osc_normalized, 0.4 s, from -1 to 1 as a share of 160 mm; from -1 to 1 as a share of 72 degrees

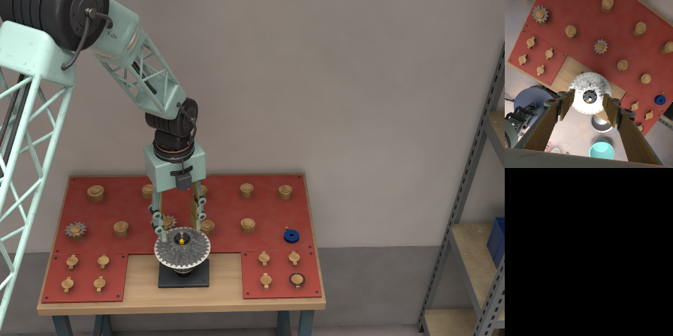R 630 -332 171, 0 0 -100, 41 -91 0, 74. Base. Camera -513 -428 1343, 76 -5 -65, -4 -100 3

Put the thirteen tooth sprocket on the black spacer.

[0.182, 0.392, 0.048, -0.002, -0.004, 0.023, 0.16, 0.000, 0.000, 0.000]
